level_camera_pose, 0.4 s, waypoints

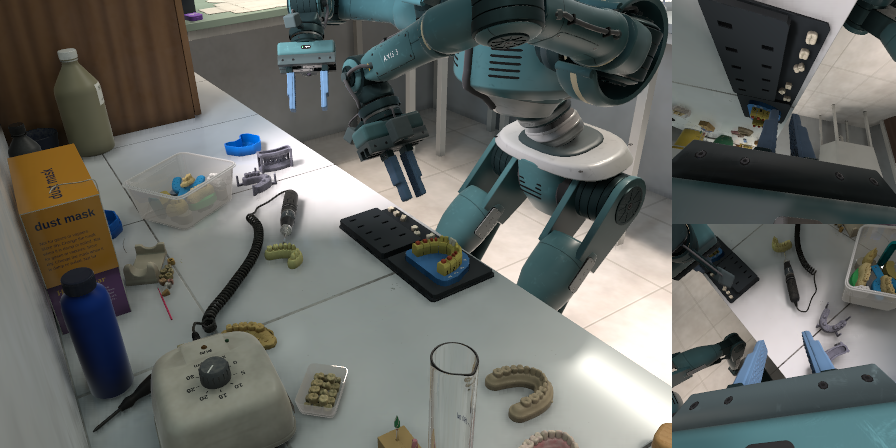R -76 373 1133, -1 77 -63, -100 0 1, 50. L 95 442 873, 31 79 -53, 87 0 50, 16. Base. Camera 515, -3 49 87, 100 6 0
R481593533499577437400500501050 L524610468531579447587500550016 B500500500

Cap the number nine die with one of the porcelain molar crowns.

R481593533499577437400499501050 L517614483531579448587499550016
